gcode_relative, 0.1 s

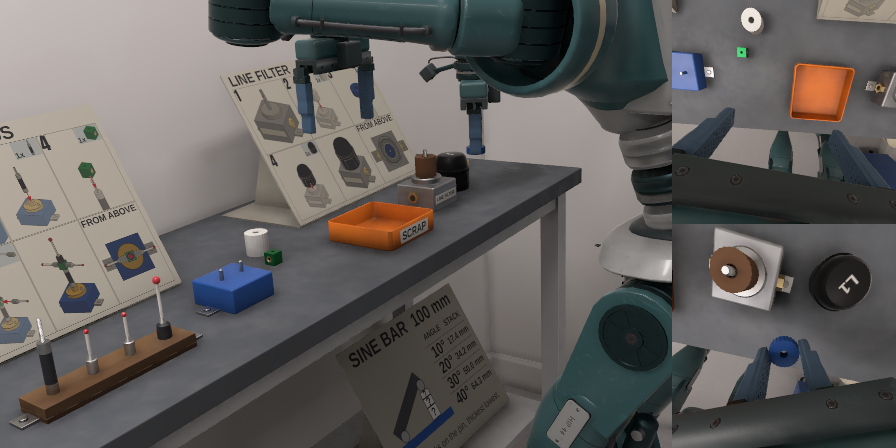R 405 -135 103, 0 1 -100, 59 -81 0, 33. L 400 202 213, 0 0 -100, 0 -100 0, 110. Base. Camera -503 1033 428, 71 -64 -30, -68 -73 -8

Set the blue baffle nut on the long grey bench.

T1 G91 G1 X0.0 Y0.3 Z-16.5 A-0.1 B0.0 C-0.8 S19.2
